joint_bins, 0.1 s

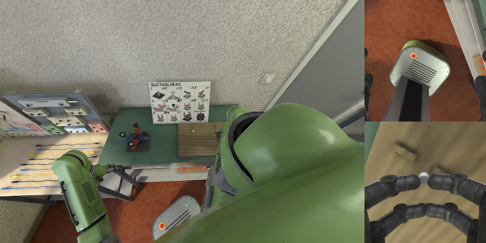R joints 58 -24 54 85 116 153 59, 262 -485 55, 0 -1 -100, 100 -1 0, 7, tips 19 -12 130, 18 11 130, -18 6 130, -18 -6 130. L joints -1 -28 70 71 121 147 -119, 435 190 70, 0 0 -100, 48 -88 0, 126, tips 18 74 147, 18 -74 147, -18 -74 147, -18 74 147. Torso joints 755. Base. Head -35 52. Camera 93 -45 746, 51 -35 -78, -57 -82 0

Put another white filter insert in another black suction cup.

115 125 132 129 121 135 134 0 128 128 128 128 128 128 128 128 128 128 128 128 128 128 128 128 128 128 128 255 128 128 128 128 128 128 128 128 128 128 128 128 128 128 128 128 128 128
